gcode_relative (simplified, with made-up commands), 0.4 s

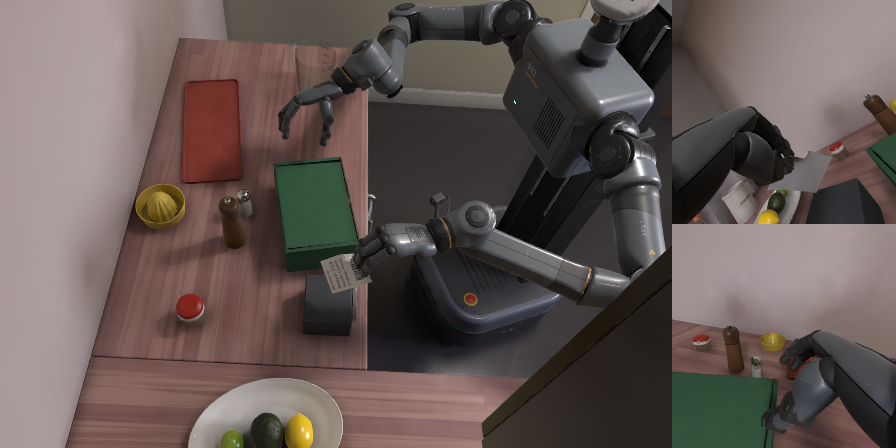R 665 -103 163, 35 46 -82, 90 -41 15, 70, tips 17 3 124, 27 89 124, 6 90 124, -16 90 121. L 660 254 195, 71 -2 -71, -71 2 -71, 0, tips 17 -41 122, 24 -53 123, 6 -52 123, -13 -50 121. Base. Camera 925 726 1135, -22 -50 -84, -95 32 5

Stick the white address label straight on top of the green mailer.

T1 G91 G1 X15.4 Y8.7 Z-0.2 A-7.5 B4.3 C12.4 S70.0
T2 G91 G1 X1.0 Y-52.5 Z18.8
T2 M100 (thumb) 0.3 -2.2 -0.7
T2 M100 (ring) 0.1 1.2 0.0
